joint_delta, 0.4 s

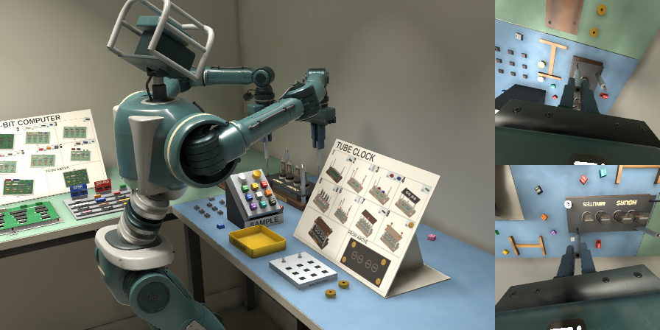R joints 105 -3 -100 50 -72 92 41, 548 32 997, 0 0 -100, -19 98 0, 13. L joints 112 48 -105 97 104 -90 -42, 476 239 989, 0 1 -100, 100 0 0, 13. Torso joints 340. Base. Camera -531 -1579 1512, 44 85 -28, 88 -47 -5

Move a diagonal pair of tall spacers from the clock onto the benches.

R550486527452521563466495 L529491527469525449487495 B500500500
